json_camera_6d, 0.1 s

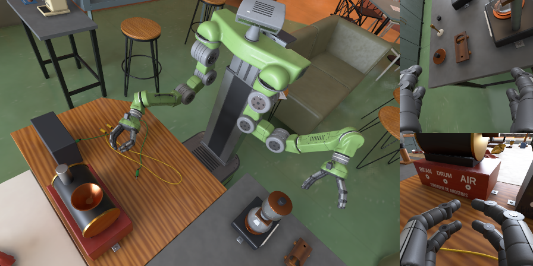R -352 62 978, -34 87 -35, -94 -34 5, 15, tips 18 -16 147, 18 15 147, -18 16 146, -18 -15 146. L 499 254 918, -38 92 9, -58 -31 75, 126, tips 18 74 147, 18 -74 147, -18 -74 147, -18 74 147. Base. Camera 942, 19 -61 -77
{"right": {"position": [-0.352, 0.062, 0.978], "rotation": [0.078, -0.343, -0.936, -0.938, -0.344, 0.048], "gripper": 0.015, "thumb": [0.018, -0.016, 0.147], "index": [0.018, 0.015, 0.147], "middle": [-0.018, 0.016, 0.146], "ring": [-0.018, -0.015, 0.146]}, "left": {"position": [0.499, 0.254, 0.918], "rotation": [-0.717, -0.238, -0.655, -0.582, -0.313, 0.751], "gripper": 0.126, "thumb": [0.018, 0.074, 0.147], "index": [0.018, -0.074, 0.147], "middle": [-0.018, -0.074, 0.147], "ring": [-0.018, 0.074, 0.147]}, "base": [0.000, 0.000, 0.000]}

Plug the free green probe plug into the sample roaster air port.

{"right": {"position": [-0.305, 0.086, 0.977], "rotation": [0.128, -0.341, -0.931, -0.973, -0.227, -0.050], "gripper": 0.015, "thumb": [0.018, -0.016, 0.147], "index": [0.018, 0.016, 0.147], "middle": [-0.018, 0.016, 0.146], "ring": [-0.018, -0.016, 0.146]}, "left": {"position": [0.499, 0.254, 0.918], "rotation": [-0.717, -0.238, -0.655, -0.582, -0.313, 0.751], "gripper": 0.126, "thumb": [0.018, 0.074, 0.147], "index": [0.018, -0.074, 0.147], "middle": [-0.018, -0.074, 0.147], "ring": [-0.018, 0.074, 0.147]}, "base": [0.000, 0.000, 0.000]}
